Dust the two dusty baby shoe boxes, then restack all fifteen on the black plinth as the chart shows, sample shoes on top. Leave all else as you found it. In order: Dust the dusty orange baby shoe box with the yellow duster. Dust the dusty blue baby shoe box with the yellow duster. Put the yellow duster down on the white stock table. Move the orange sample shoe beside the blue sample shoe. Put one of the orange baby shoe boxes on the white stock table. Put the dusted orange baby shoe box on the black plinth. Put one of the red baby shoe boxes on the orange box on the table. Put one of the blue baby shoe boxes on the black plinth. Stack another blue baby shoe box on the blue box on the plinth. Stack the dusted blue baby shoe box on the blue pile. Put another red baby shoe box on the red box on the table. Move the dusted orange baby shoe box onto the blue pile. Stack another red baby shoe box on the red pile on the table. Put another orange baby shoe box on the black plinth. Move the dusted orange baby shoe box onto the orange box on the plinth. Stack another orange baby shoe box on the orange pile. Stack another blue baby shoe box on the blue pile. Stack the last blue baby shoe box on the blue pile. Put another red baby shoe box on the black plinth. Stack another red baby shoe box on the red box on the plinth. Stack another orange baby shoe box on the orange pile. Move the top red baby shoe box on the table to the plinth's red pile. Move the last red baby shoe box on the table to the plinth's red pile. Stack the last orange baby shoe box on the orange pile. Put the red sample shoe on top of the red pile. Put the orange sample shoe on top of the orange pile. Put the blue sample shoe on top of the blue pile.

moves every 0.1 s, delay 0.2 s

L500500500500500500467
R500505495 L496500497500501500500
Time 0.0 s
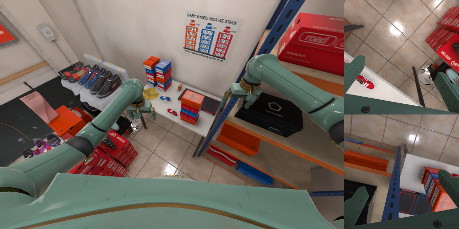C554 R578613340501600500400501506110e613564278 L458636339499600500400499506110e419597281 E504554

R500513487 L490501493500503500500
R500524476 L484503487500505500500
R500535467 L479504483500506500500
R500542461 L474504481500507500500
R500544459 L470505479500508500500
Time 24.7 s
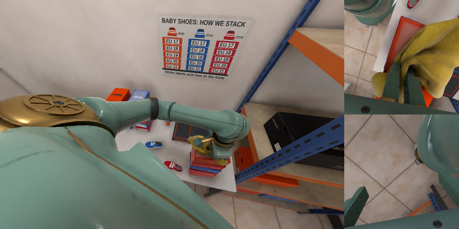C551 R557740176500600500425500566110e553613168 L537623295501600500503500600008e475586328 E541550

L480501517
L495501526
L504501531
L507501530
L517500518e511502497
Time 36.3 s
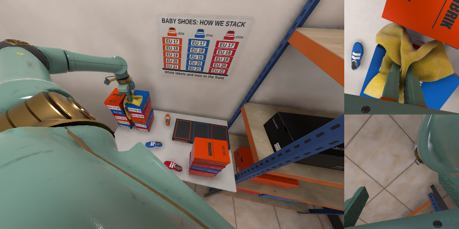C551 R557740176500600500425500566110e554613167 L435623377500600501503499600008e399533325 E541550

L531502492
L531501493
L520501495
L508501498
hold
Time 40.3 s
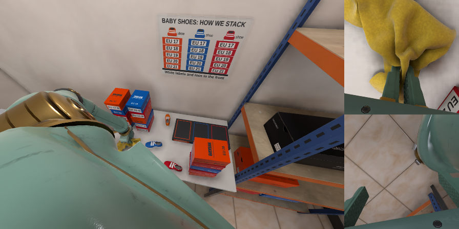C551 R557740176500600500425500566110e554613167 L424692344500600500503500600008e406571322 E541550

L500500500500500500540
L500500500500500500540
L500500500501500500540
L500499500501500500522
L500499500500500500500
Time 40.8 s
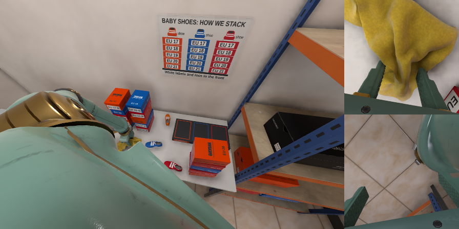C551 R557740176500600500425500566110e554613167 L424692344500600500503500600048e406571322 E541550

hold
L500499500
L500493500
L500484500
L500473500
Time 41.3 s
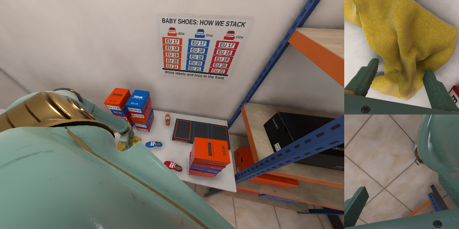C551 R557739176500600500425500566110e554613167 L424691344500600500503500600070e405570322 E541550

L500465500
L500464500
L500470499
L500483499
L500494500
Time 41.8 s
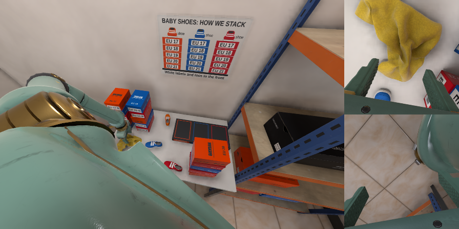C551 R557740176500600500425500566110e554613168 L424675344500600501503499600070e400555323 E541550

hold
hold
L507499496500495499506
L515499491500490497500
L526499486500482495500
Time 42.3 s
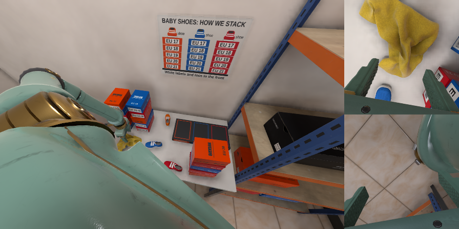C551 R557739176500600500425500566110e554613167 L425673344500600500501500600077e400554323 E541550

L535498483500475493500
L540497485501470492500
L542497488503468492500
L540497495504468492500
L539497501504467492500
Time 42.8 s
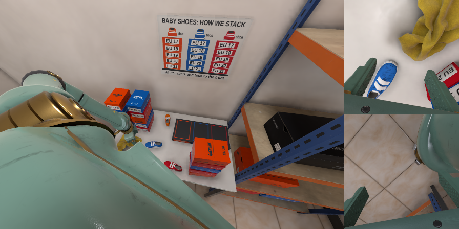C551 R557740176500600500425500566110e554613167 L443672336511599506457499590076e400557323 E541550

L536498508505467493500
L535498513506467494500
L533497520507467495500
L531497526508468496500
L528497532509468497500e518531497
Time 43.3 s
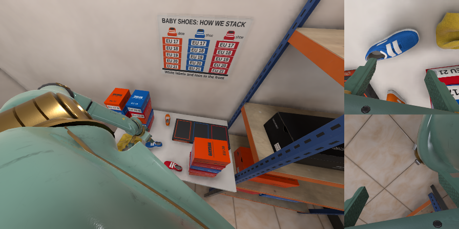C551 R557740176500600500425500566110e554613167 L462671342514596525413500550076e403569321 E541550

L526497535509468497500e523531498
L522497534508473498500
L516498527506479500500
L508499515503488500500
hold
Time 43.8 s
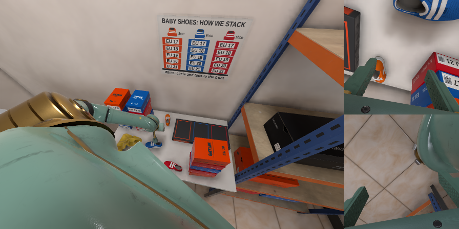C551 R557740176500600500425500566110e554613168 L475670358500590543400500500076e414584319 E541550

hold
hold
L500500500 B502500500
B509499499
B517497498
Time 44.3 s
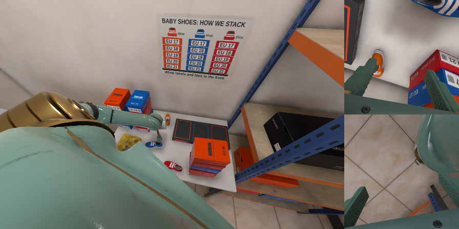C551 R558740176500600500425500566110e554613168 L475670360499590544400500497076e416585319 E541550

B524496498
B528496498
B528496498
B525497498
B519497499
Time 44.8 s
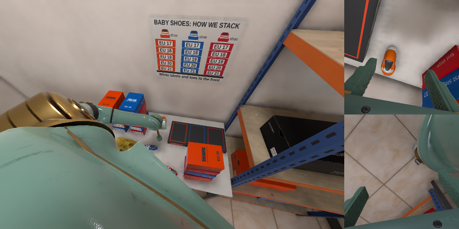C551 R557740176500600500425500566110e553613167 L475670359499590543400500497076e415585319 E541550

B511498499
hold
hold
hold
hold
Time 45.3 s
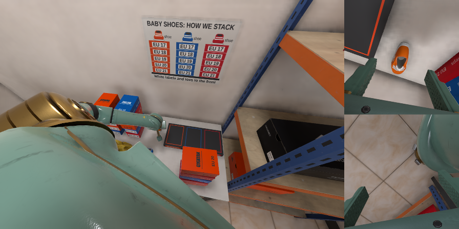C551 R558740176500600500425500566110e554613168 L475670360499590543400500497076e416585319 E541550

L500506511
L498512523
L496518535
L496522542
L497528542
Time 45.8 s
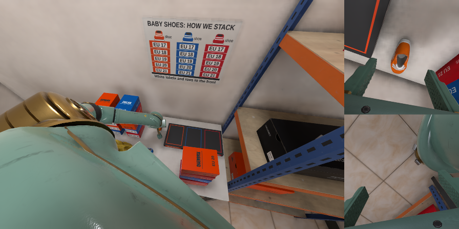C551 R557740176500600500425500566110e554613168 L474675368499590543400500497076e419587320 E541550

L497531538
L498530526501501500500
L499526516
L500520508
L500513505
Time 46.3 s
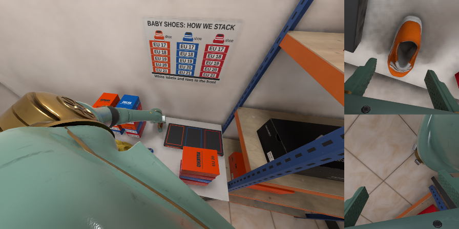C551 R557740176500600500425500566110e554613168 L473690385499590543400500497076e435594321 E541550

L500508503
L500505502
hold
hold
L500500500
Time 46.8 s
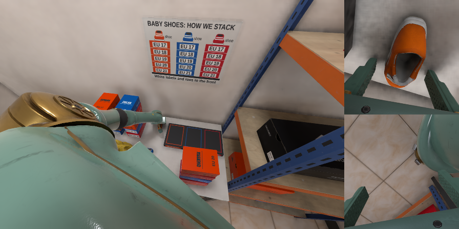C551 R557740176500600500425500566110e554613168 L473695387499590543400500497076e441596321 E541550

L500500500500500500491
hold
L500500500500500500491
L500500500500500500491
L500499500500500500491
L500499500500500500491
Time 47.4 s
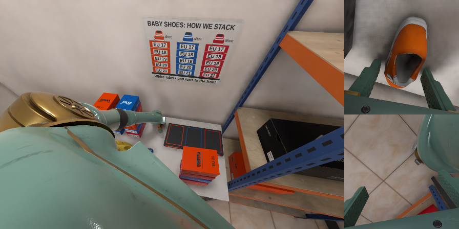C551 R557740176500600500425500566110e554613168 L473695387499590543400500497058e441596321 E541550

L500500500500500500491
L500500499500500500491
hold
hold
L500499500500500500491
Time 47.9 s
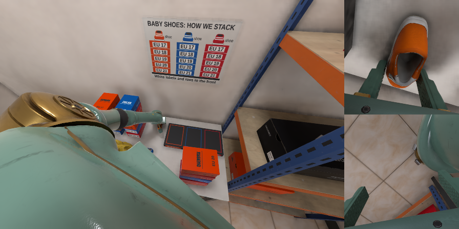C551 R557740176500600500425500566110e554613168 L473695387499590543400500497047e441596321 E541550

L500495500
L500490500
L499485500
L500483500
L500484501
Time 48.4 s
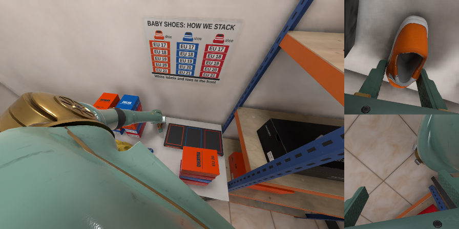C551 R557740176500600500425500566110e554613168 L473691387499590543400500497047e437595321 E541550

L500487500
hold
hold
L500499500
hold
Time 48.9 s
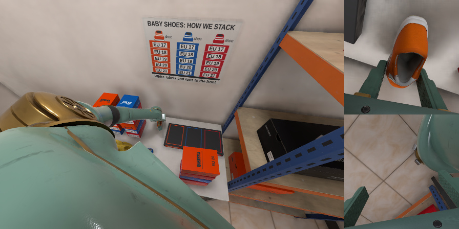C551 R557740176500600500425500566110e554613168 L473686387499590543400500497047e433592322 E541550

hold
L503493494500506500500e491493503
L506487486500513500500
L508485477500522500500
L510486471500528500500
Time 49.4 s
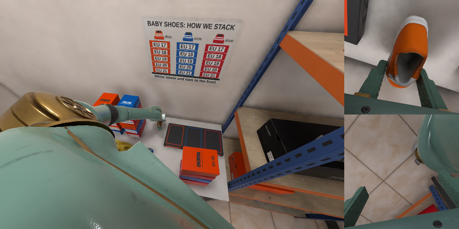C551 R557740176500600500425500566110e554613168 L474683384502590544400500506047e429590323 E541550

L510489467500532500500
L509492467499532500500
L508493467499533499500
L507493466500533499500
L505493466500533500500
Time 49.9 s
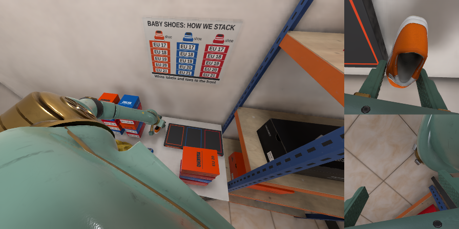C551 R557740176500600500425500566110e554613168 L479678368525590536419500558047e417581324 E541550

L503494467500533500500
L501494468500533500500
L499496468500532500500
L498497468500533500500
L497498468500533499500
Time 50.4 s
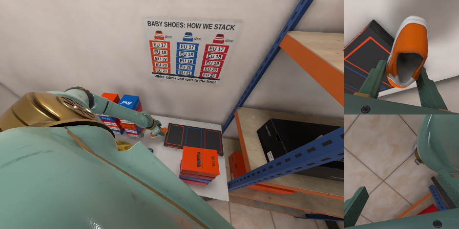C551 R557740176500600500425500566110e554613168 L480675351540590516465499594047e413572327 E541550

L494499469500533500500
L492500470500533500500
L490499471500532500500
L489499470500532500500
L488500470500533500500
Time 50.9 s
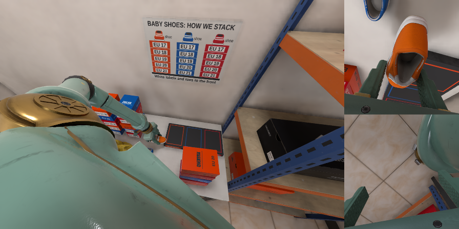C551 R557740176500600500425500566110e554613168 L477675334542590490524499597047e416565332 E541550

L486500470500533500500
L484500472500532500500e500499501
L482500473500532500500
L481499474500532500500
L479499474500532500500
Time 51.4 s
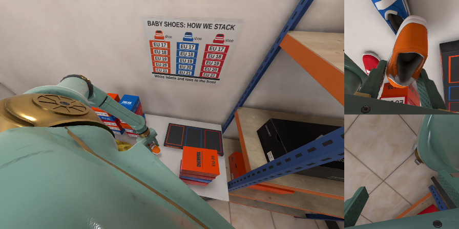C551 R557739176500600500425500566110e554613167 L469674319529590468575499567047e415564332 E541550

L477500475500532500500
L476500475500532501500
L475501476500532501500
L474505478500531500500
L476520481500528500500
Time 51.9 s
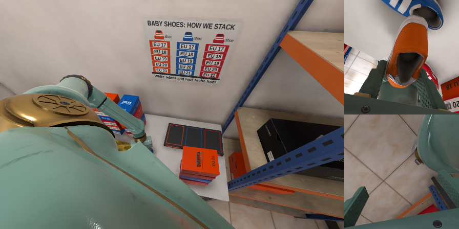C551 R557739176500600500425500566110e554613167 L457675306506590457599500513047e414565332 E541550

L481534485500522500500
L490537492501512500500e521526498
L496532497501504500500
L499523500
L500515500
